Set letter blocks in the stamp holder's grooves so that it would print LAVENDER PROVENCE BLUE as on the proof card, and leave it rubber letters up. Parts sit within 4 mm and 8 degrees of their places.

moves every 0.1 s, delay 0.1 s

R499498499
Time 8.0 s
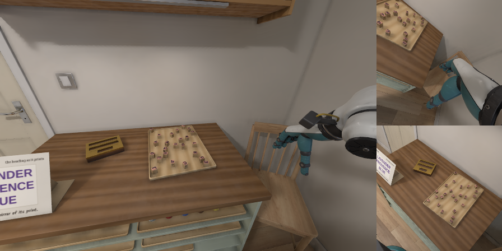C529 R575573331500600500492500600096t515488623i521606624m504606625r487607622l472604602e607512232 E496519

Rm500498500
Ri498500500m500481499r500489501l500498501
Ri496500500m500456485r500458494l502476507
Ri495500500m502446462r502437467l506446496
Rm502461457r503451448l507440468
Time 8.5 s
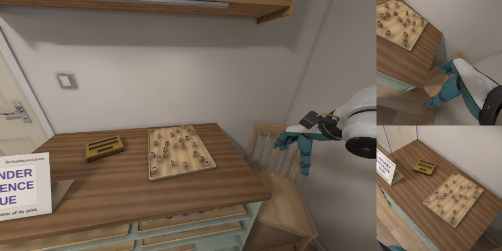C529 R575573331500600499492501600091t515488623i519605624m504582622r487588622l472596606e608512232 E496519

Ri498500500m502484471l505464455
Rl501490466
Rm500499494l500501485
Rm500500495r500500498l500501496
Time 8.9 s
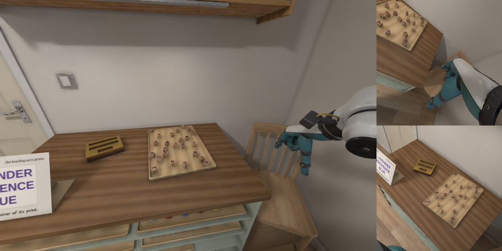C529 R575573331500600499492500600072t515488623i515605624m506544579r490539571l479538564e608512232 E496519

R498496499r500501496l500501497
R498489498r500501496e501494499
R499481498501500500500r500500498e500483498
R499473498r500500499e498472497
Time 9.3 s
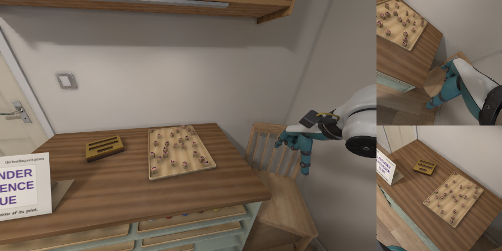C529 R575572331500600499492501600072t515488623i515606624m506544574r490540567l478539560e607512231 E496519

R499470498e493465498
R499469499e490462498
R498471500e492466499
R498475500e495471500
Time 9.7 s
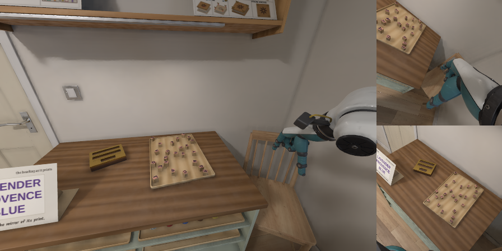C526 R575572336500600500492500600072t515488623i515606624m506544574r490540566l478539559e603509235 E496519

R499476500e497473500
R499476500e497474501
R499476500e498474501
R498476500e498474501
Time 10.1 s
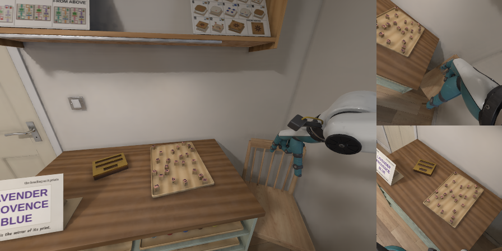C524 R575573340500600500492500600072t515488623i515606624m506544574r490540566l478539559e600506240 E496519

R499475500e497473501
R499476500e497474501
R498479500e499476502
R498482500e502479503
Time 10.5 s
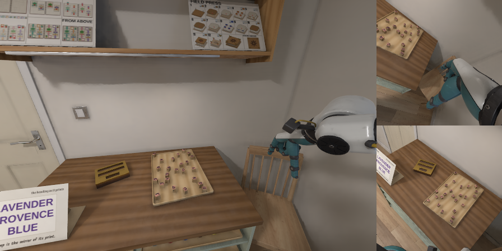C523 R574574344500600500492500600072t515488623i515606624m506544574r490540566l478539559e597504244 E496519

R499487500e505485503
R499494500500500500500
hold
hold
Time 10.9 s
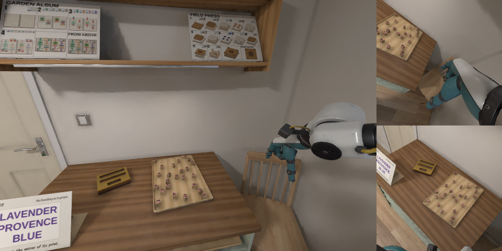C522 R574577347500600500492500600072t515488623i515606624m506544574r490540566l478539559e597506247 E496519

hold
hold
hold
B500499503
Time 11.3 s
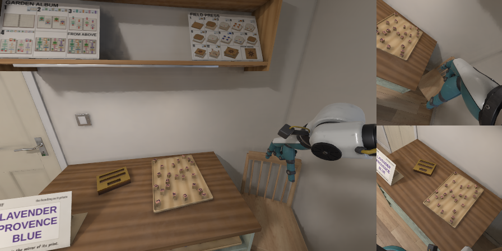C522 R574577346500600500492500600072t515488623i515606624m506544574r490540566l478539559e597506247 E496519

B501497510
B502494519
B503492528
B504489538
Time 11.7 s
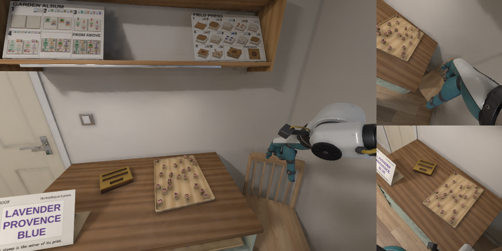C522 R574577346500600500492500600072t515488623i515606624m506544574r490540566l478539559e598506247 E496519

B506486547
B507484554
B507482561
B508480567
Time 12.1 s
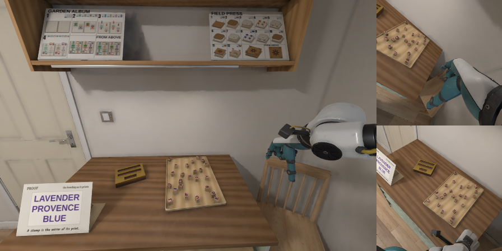C522 R574577346500600500492500600072t515488623i515606624m506544574r490540566l478539559e598506250 E496519

B509479573
B510478578
B510476582
B510475585
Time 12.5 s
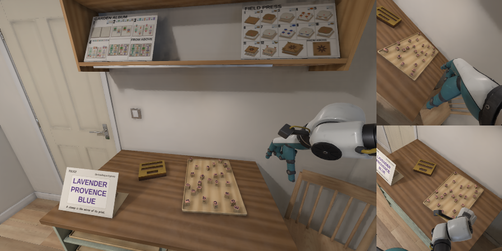C522 R574577346500600500492500600072t515488623i515606624m506544574r490540566l478539559e597506247 E496519

B510475586
B511475587
B511475586
B511475587
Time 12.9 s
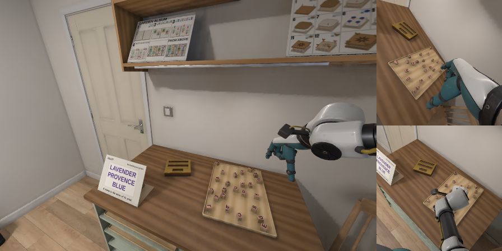C522 R574577346500600500492500600072t515488623i515606624m506544574r490540566l478539559e597506247 E496519

B510477582
B510477579
B509478575
B508480570
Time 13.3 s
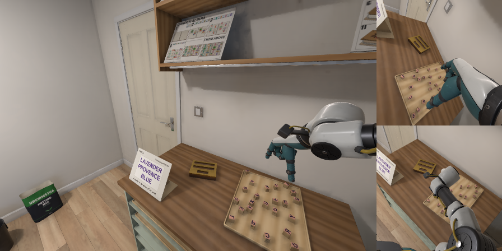C522 R574577346500600500492500600072t515488623i515606624m506544574r490540566l478539559e596506247 E496519

B508482564
B507483556
B506485548
B504488540
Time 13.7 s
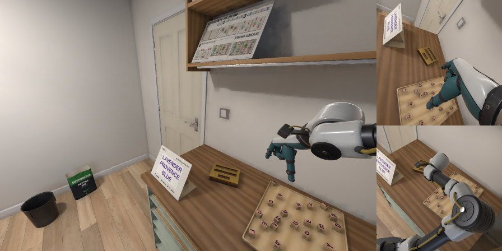C522 R574577346500600500492500600072t515488623i515606624m506544574r490540566l478539559e597506247 E496519

R499498499500500500500 B503491530
B502494522
B502497512
hold
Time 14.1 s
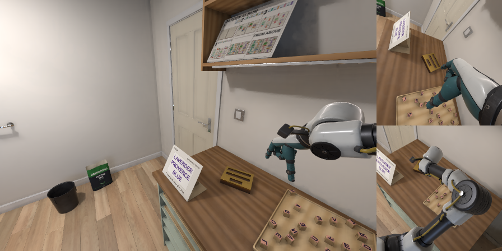C522 R574577346500600500492500600072t515488623i515606624m506544574r490540566l478539559e596505246 E496519

hold
hold
hold
hold
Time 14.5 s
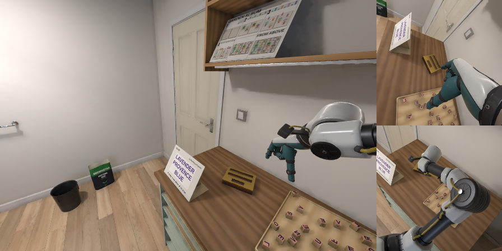C522 R574577346500600500492500600072t515488623i515606624m506544574r490540566l478539559e597506247 E496519

hold
hold
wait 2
R500499499
R501501499500499499500
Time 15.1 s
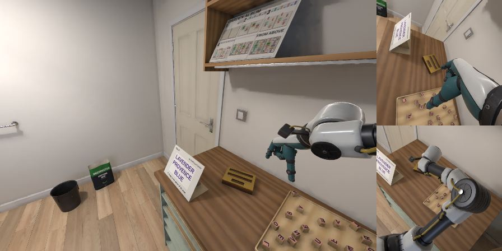C522 R574577346500600500492500600072t515488623i515606624m506544574r490540566l478539559e597506247 E496519

R503502498500498498500
R505504497500497497500
R507506496500497497500
R509508496499496496500
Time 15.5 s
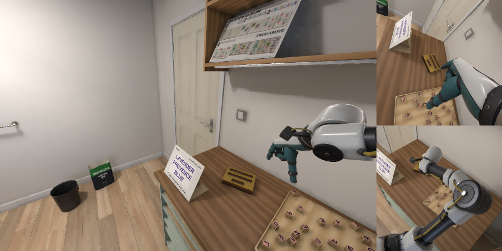C522 R576578346502600500490500599072t515488623i515606624m506544574r490540566l478539559e600508246 E496519

R510509495499496495500
R511510496500495495500
R511511496501495494500
R513513496501494494500
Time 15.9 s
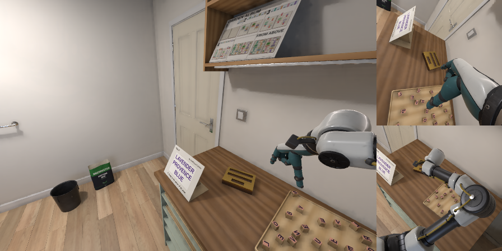C522 R580582344507600499485502599072t515488623i515606624m506544574r490540566l478539559e606516245 E496519

R513514496501494493500
R512515497501494492500
R511515498501494492500
R510516498502495492500
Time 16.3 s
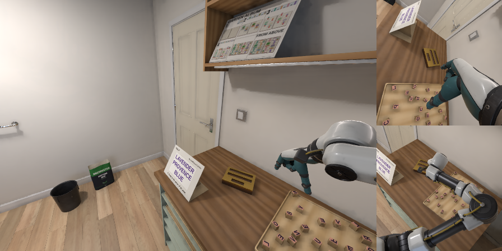C522 R586588343516599502477502597072t515488623i515606624m506544574r490540566l478539559e615531244 E496519

R510516499503495492500
R509516500503496491500
R508515501503496491500
R505514501503497491500
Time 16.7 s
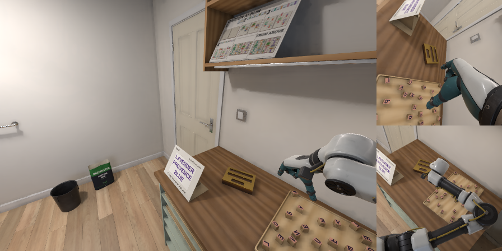C522 R591595343527596507470502595072t515488623i515606624m506544574r490540566l478539559e622556245 E496519

R503513501503498492500
R503512501503500492500e495558505
R501512500503500493500e492563508
R499511500503501494500e488560509
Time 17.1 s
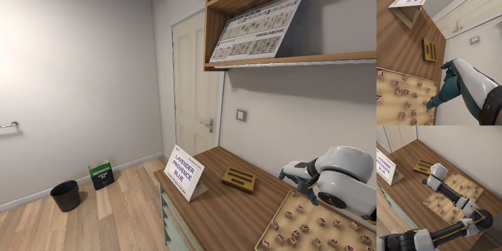C522 R593600343536593511468501595072t515488623i515606624m506544574r490540566l478539559e622571246 E496519

R498510500503502494500e485551509
R498508499502502495500e483547509
R496508498502503495500
R495507497501503496500
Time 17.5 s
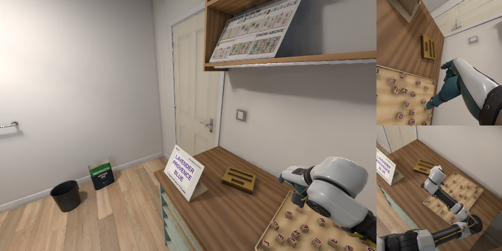C522 R594605343543589514470500595072t515488623i515606624m506544574r490540566l478539559e614597250 E496519

R495507497501503497500
R495505497500503497500
R495505496500503498500
R494504496500503499500
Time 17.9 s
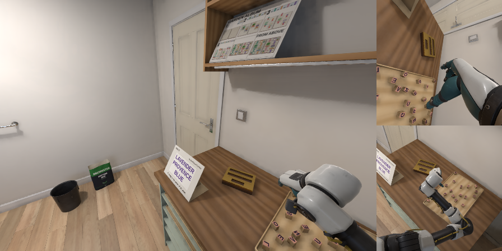C522 R593608342547587514473499596072t515488623i515606624m506544574r490540566l478539559e609607253 E496519

R495503496500503499500
R494503497500503499500
R495501498
R496500498
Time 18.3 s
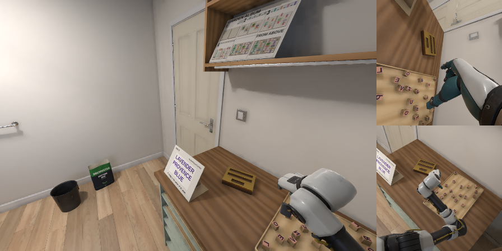C522 R591610340548587512478499597072t515488623i515606624m506544574r490540566l478539559e600616256 E496519

hold
R498499499
hold
hold
